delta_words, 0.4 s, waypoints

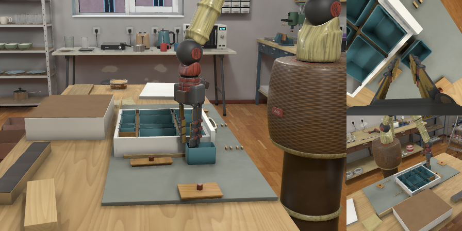R 53 420 1247, 1 100 0, 78 -1 -63, 35. Base. Camera 509, 0 27 96, 100 0 0

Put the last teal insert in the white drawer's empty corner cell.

R left 1 down 10 tipaway 0 B500500500
